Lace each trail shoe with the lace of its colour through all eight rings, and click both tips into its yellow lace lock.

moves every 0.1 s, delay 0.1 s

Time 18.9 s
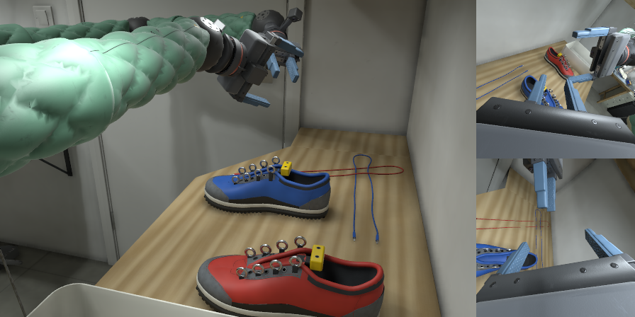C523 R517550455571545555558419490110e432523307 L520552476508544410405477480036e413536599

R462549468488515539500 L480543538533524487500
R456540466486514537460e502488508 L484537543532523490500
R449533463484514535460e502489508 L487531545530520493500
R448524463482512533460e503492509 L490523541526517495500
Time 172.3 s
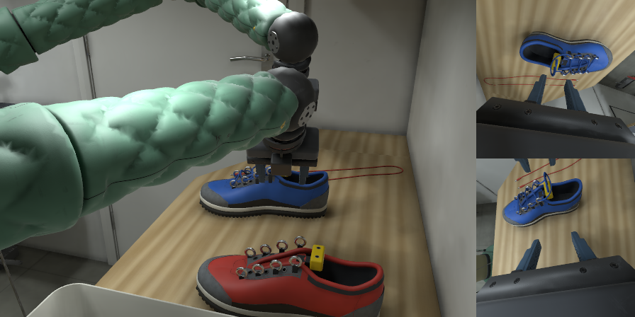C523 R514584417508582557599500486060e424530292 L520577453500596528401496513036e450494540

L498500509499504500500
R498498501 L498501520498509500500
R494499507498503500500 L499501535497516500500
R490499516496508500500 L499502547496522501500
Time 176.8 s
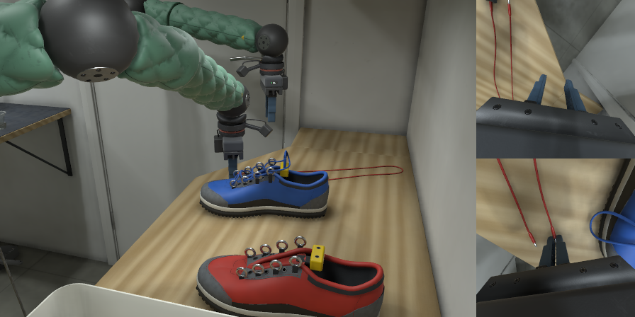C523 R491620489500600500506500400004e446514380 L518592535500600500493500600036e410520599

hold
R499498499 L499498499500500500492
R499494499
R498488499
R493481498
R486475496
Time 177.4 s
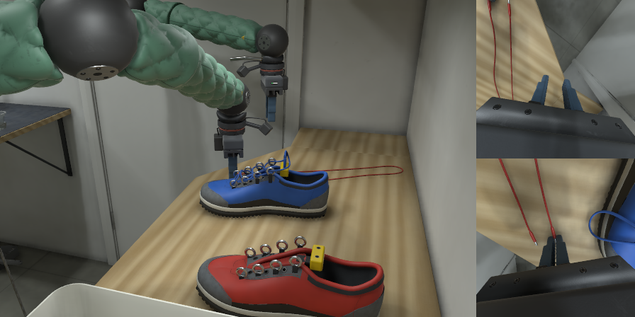C523 R491618489500600500506500400004e446513380 L518592535500600500493500600028e410520599

R473471493e496481493
R460472489e495477490 L498498498
R454472485e494476484 L494500493
R451472482e493477481 L490503486
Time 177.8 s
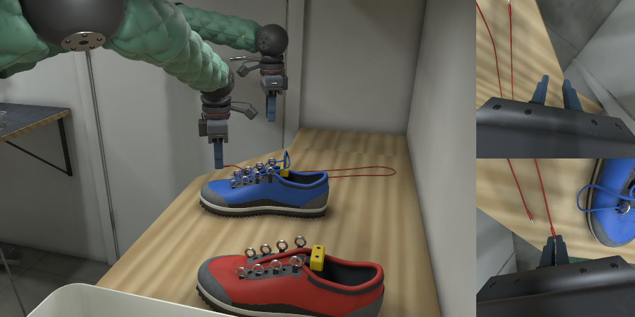C523 R480607486501600500506500400004e444502374 L518592535500600500493500600028e410520599

R451471478e492476478 L484506476500499500500
R453471476e491478478 L478508467
R461475478e492482481 L475509463500498500500
R470481483 L475511463500498500500
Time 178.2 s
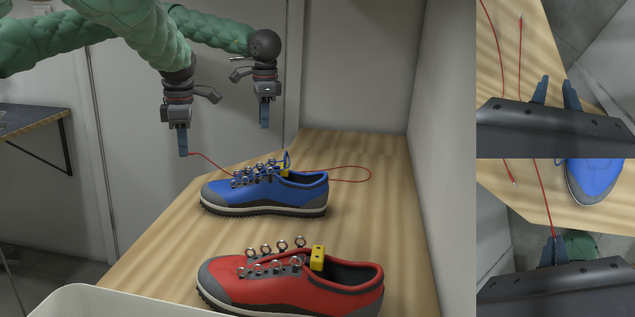C523 R460595478501600500506500400004e439488363 L512595525500600500492500600028e410520599

R482488491 L475511464500498500500e511499492
R493496496 L476512465e512498491
R498498499 L480516466500498500500
L485519469
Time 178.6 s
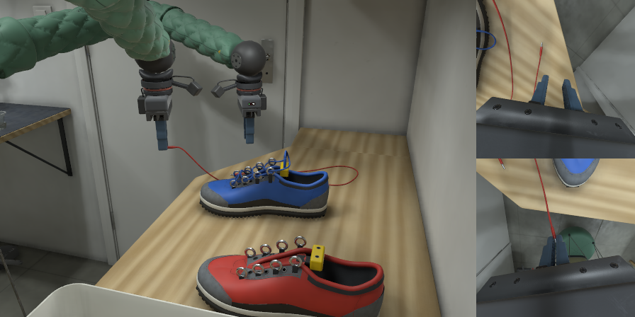C523 R451590473500600500506500400004e436483358 L501601510500600501490499599028e413519597

L490518478
L494514485499499500500
L497507493
hold
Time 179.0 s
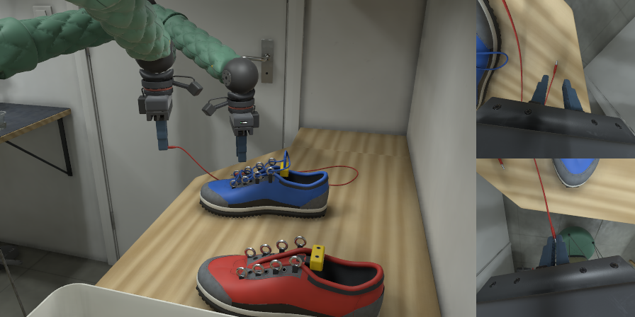C523 R451590473500600500506500400004e436483358 L497609500500600500488500599028e418521593

hold
hold
hold
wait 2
R498499500
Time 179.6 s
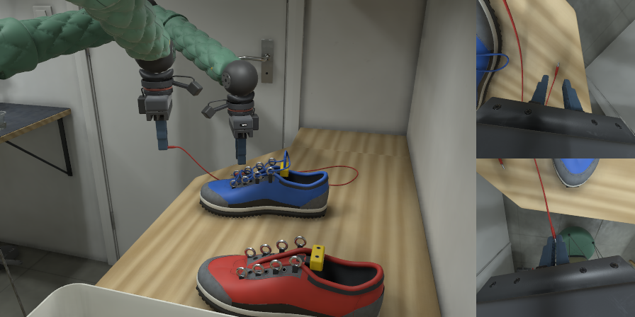C523 R451590473500600500506500400004e436483358 L496610500500600500487500599028e418521593

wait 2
R499498499
hold
L499500499500500500486
L500503499
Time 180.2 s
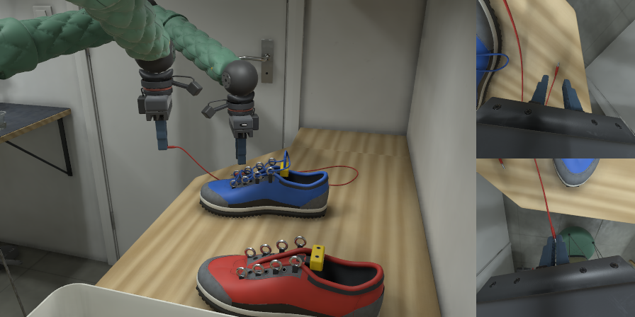C523 R451590474500600500506500400004e436483358 L496610500500600500487500599028e418521593

L500508500
L500513500
L500514500
L499512500e508504494
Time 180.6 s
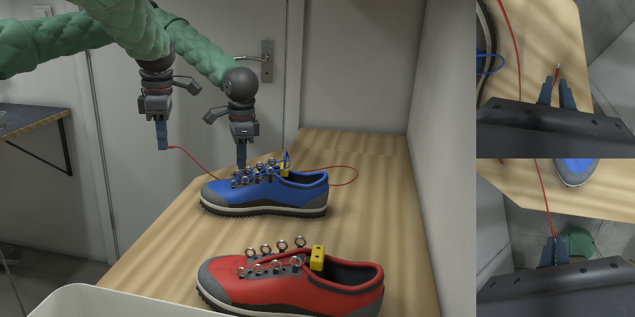C523 R451590474500600500506500400004e436483358 L497615500500600500487500599014e419523593

L499509499
L499507499
L499504499
L499501499
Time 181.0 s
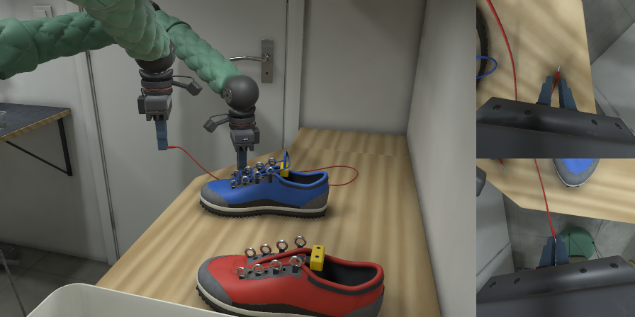C523 R451590474500600500506500400004e436483359 L497619500500600500487500599014e420524592

L498499499501500500486
L498499500
hold
hold
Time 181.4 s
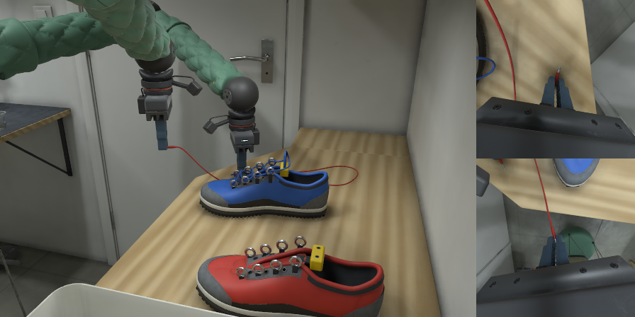C523 R451590474500600500506500400004e436483359 L497620500500600500487500599005e420524592

L499498499
hold
L499496499
L499491499
L497482501
L493473504499499499500
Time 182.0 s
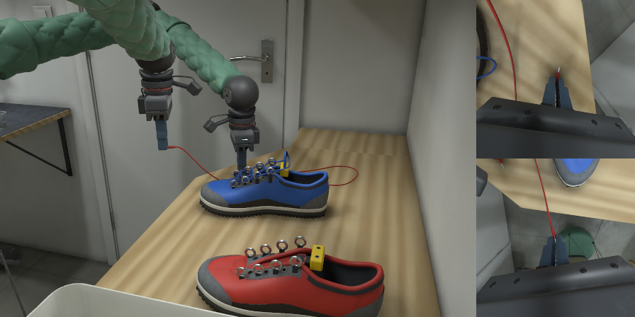C523 R451590474500600500506500400004e436483359 L497618500500600500487499599004e420524592

R498493500500499499500 L486462511499498498500e480493514
R496484501499498499500 L476454519498496497500e467496523
R493472503498496498500 L468448524498494497500e457500529
R490459505497494497500 L464445528498494497500e453505529
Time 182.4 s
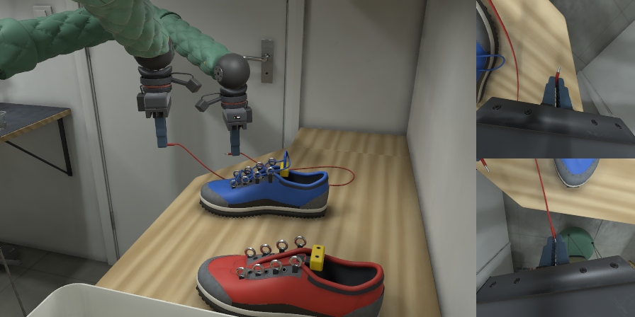C523 R451587474501600500508500400004e435482359 L491604505503600499484502599004e409521600

R489451506497492496500 L464445528498494497500e452509527
R490448506497492496500 L465446527498493497500e454511523
R490448505497492496500 L466443524498493497500e458513519
R490447506497491495500 L469439519498494496500e464512515
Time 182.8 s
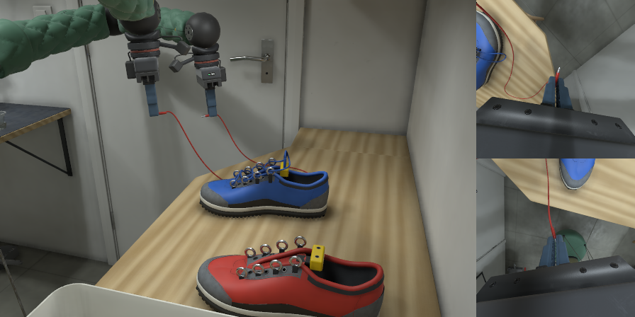C523 R447568477506600496518494402004e429470360 L476580517509600495475507597004e387525613

R490448506498491495500 L471437514498494496500e472506510
R489447506498492496500 L472433511498493496500
R489447506498492496500 L473432508499494497500
R490448506498492495500e485480509 L474433507499494497500
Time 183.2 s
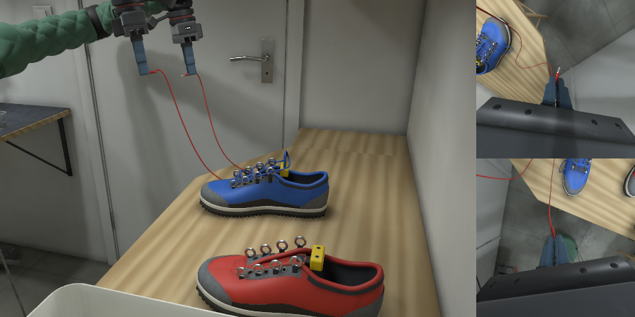C523 R442545480514599493530489405004e422459361 L463553525516598493466512593004e373529619

R490449505498492495500e484480508 L475434506498494496500
R489449504498491495500e485482507 L474434505498493496500
R490456493498490496500e489488495 L477443494499492497500
R492464474498489497500e492494476 L481455475498490499500
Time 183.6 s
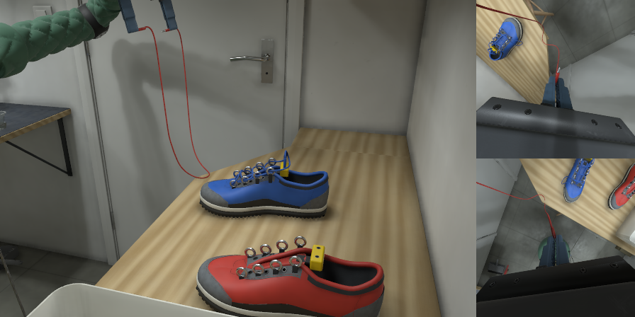C523 R438523483522597492541484410004e414449362 L452525529522597492458517589004e369527619

R493473454498487499500e495500457 L485468454497487501500
R494481439498485500500e495507443 L488478439497485501500
R494487433498485500500e494512438 L489486433497485501500e531457479
R492491433497484500500e493516437 L488491433496485502500e531457476
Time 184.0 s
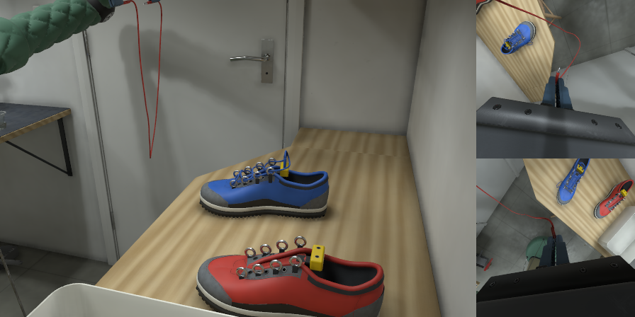C523 R435510465526596495558480421004e409448342 L445510512524597493442520579004e379511614

R491497435497484500500e492520438 L489497435495485501500e531458473
R492507437497485500500e491526438 L490506436495485501500e531462471
R492514437497485500500e489532437 L491514436495485501500e533464466
R492518437497485500500e486535437 L493518436495485501500e534465463
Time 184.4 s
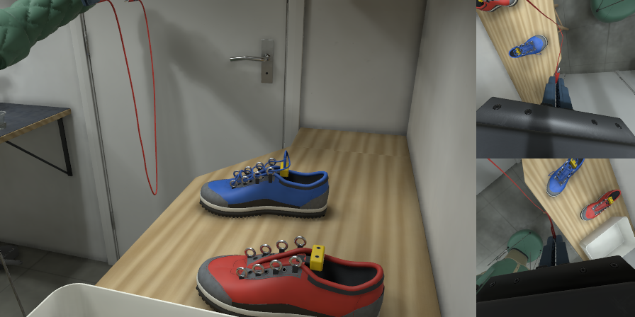C523 R432510436528596498575477438004e403456312 L441510483524597494425523562004e392491601

R494526445499486500500e488538444 L494527443496485501500e533472463
R496538458500487502500e495542455 L496539455498485503500e534483468
R498551473502489504500e504546466 L499551469498485505500e532495472
R499560486503491505500e510548474 L502561479498485507500e532504477
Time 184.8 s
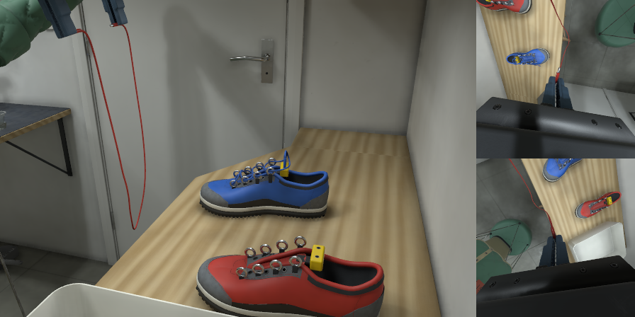C523 R429522412527596502587477456004e396472287 L438522458523597495412523542004e406477585

R500564492504492506500e512549479 L502565484499486507500e533509478
R500564492504493506500e511549481 L501564485499486507500e534513478
R498554492504494505500e508543485 L501553486499488506500e529514481
R498539493503495504500e505533489 L500540489499491505500e523512485
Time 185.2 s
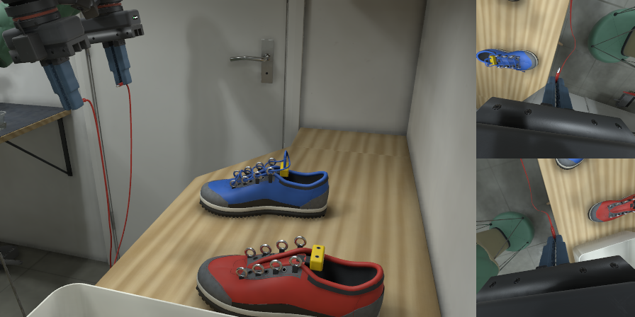C523 R430550407518598510593487466004e400491278 L439550450513599498403513521004e419480575

R498522496 L499522493499495502500
R498508499 L498508498
hold
R499498500500500500500 L499498500500500500500
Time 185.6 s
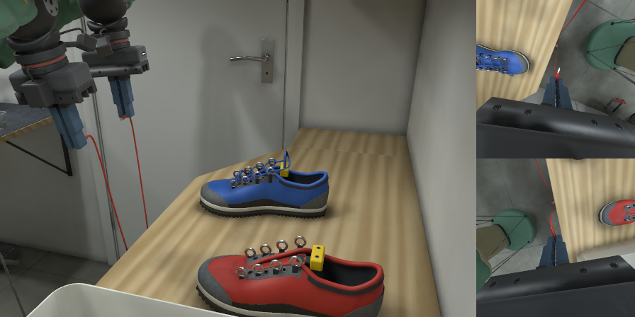C523 R430562405514598514595491471004e401500275 L440562447509600498401509513004e425482571

hold
hold
L499499500
hold
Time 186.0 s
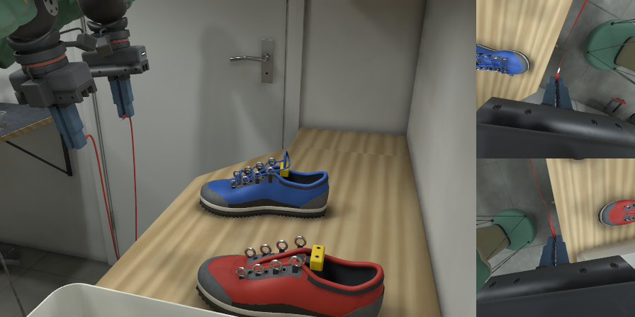C523 R430562405513598514595491471004e401500274 L440562447508600498401509513004e425482571

hold
hold
hold
hold
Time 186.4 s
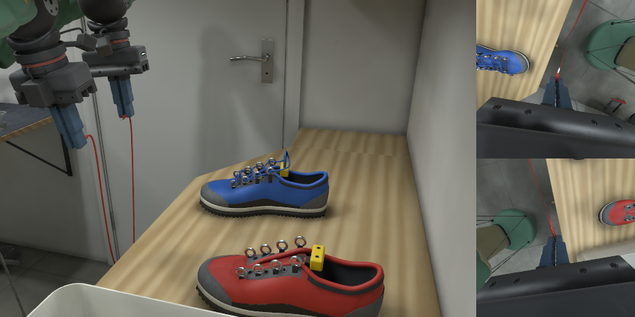C523 R430562405513598514595491471004e401500274 L439562447508600498401509513004e425482571

hold
hold
hold
hold
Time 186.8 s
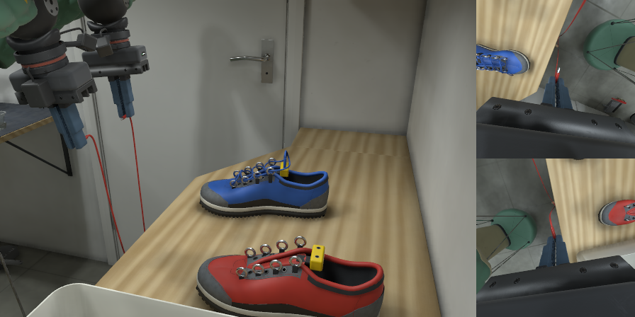C523 R430562405513598514595491471004e401500274 L440562447508600498401509513004e425482571

hold
hold
hold
hold
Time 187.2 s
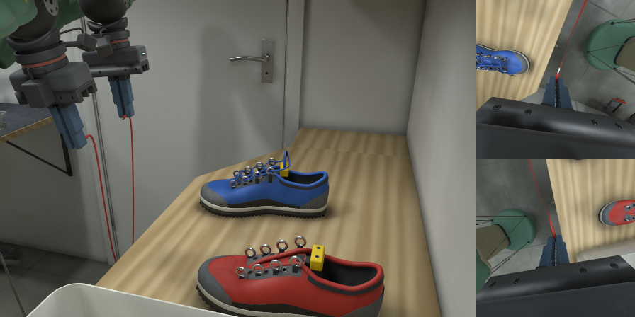C523 R430562405513598514595491471004e401500274 L440562447508600498401509513004e425482571

hold
hold
hold
hold
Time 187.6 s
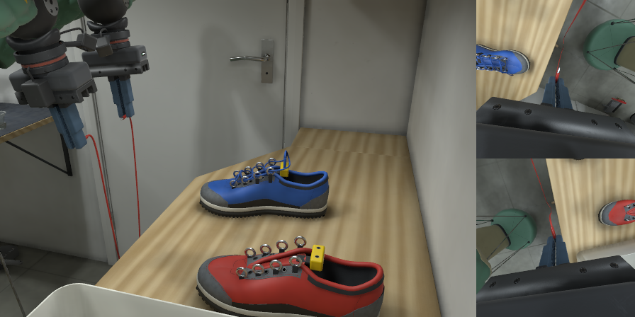C523 R430562405513598514595491471004e401500274 L440562447508600498401509513004e425482571

hold
hold
hold
hold
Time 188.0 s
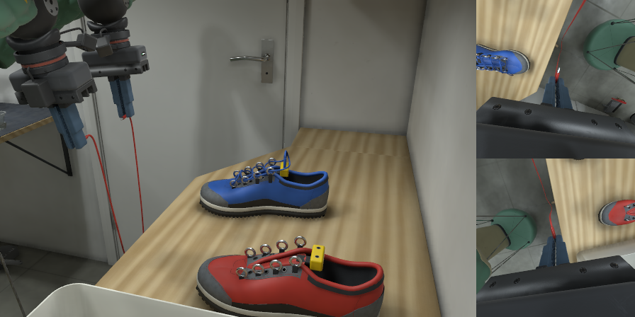C523 R430562405513598514595491471004e401500274 L440562447508600498401509513004e425482571

hold
hold
hold
hold
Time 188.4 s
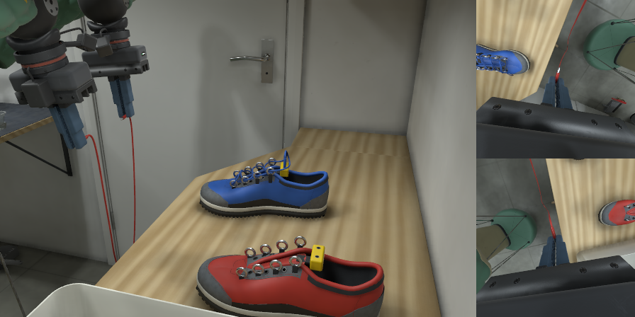C523 R430562405513598514595491471004e401500274 L440562447508600498401509513004e425482571

hold
hold
hold
hold
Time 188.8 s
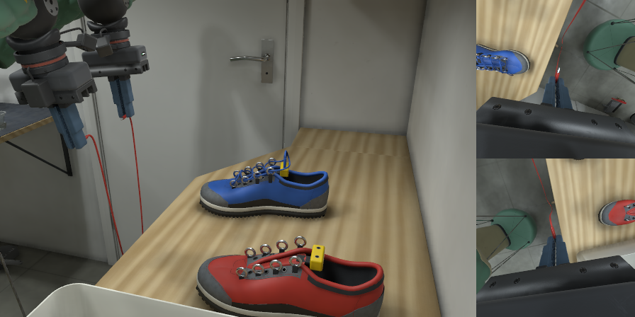C523 R430562405513598514595491471004e401500274 L440562447508600498401509513004e425482571

hold
hold
hold
hold
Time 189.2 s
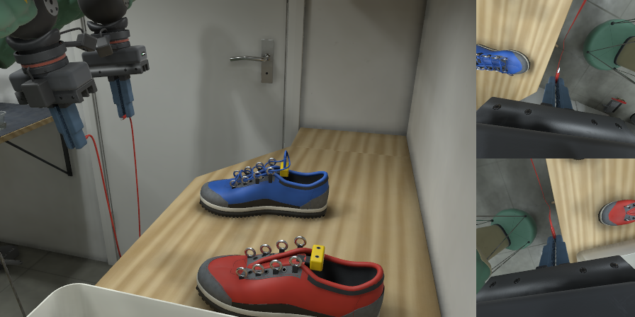C523 R430562405513598514595491471004e401500274 L440562447508600498401509513004e425482571

hold
hold
hold
hold
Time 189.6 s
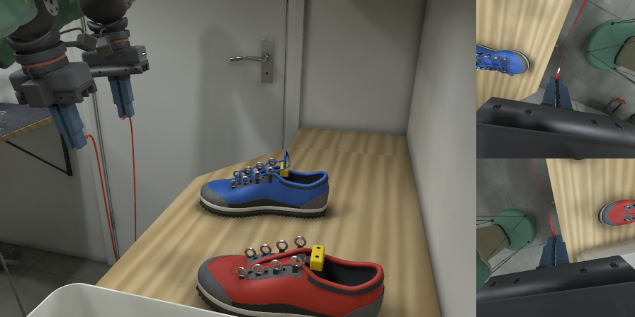C523 R430562405513598514595491471004e401500274 L440562447508600498401509513004e425482571

hold
hold
hold
hold
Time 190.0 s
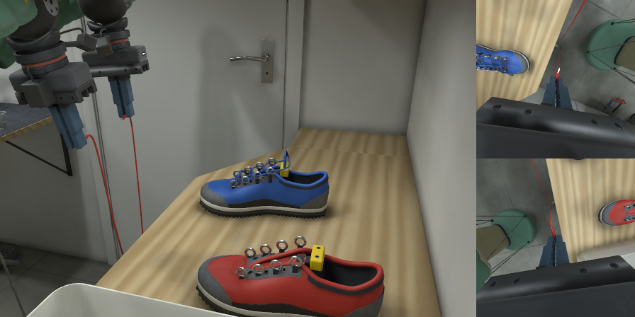C523 R430562405513598514595491471004e401500274 L440562447508600498401509513004e425482571

hold
hold
hold
hold
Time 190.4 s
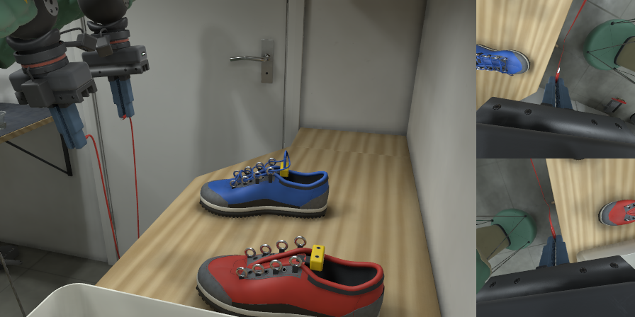C523 R430562405513598514595491471004e401500274 L440562447508600498401509513004e425482571

hold
L508505495500498500500
L519513490500496501500
L533524483500495501500e525509475
